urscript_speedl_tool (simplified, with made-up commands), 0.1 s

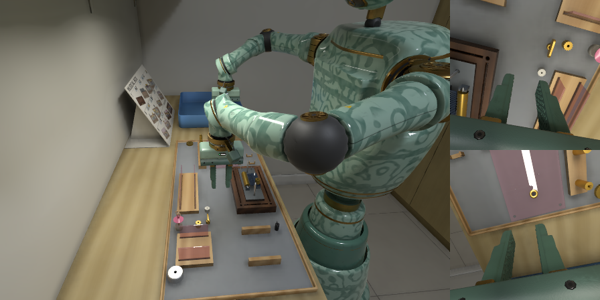R 11 431 1046, 0 100 0, -100 0 -10, 27. L 0 446 600, 1 100 -1, -99 1 -13, 28. Base. Camera 570, 1 49 87, 100 -3 0

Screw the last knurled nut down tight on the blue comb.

right: speedl(in_tool([0.000, 0.000, 0.000, 0.00, 0.00, 0.00]), a=5)
right: rq_move(193)
left: speedl(in_tool([0.039, 0.096, 0.003, -0.02, 0.00, -1.62]), a=5)
left: rq_move(190)
set_base([0.000, 0.000, 0.00])
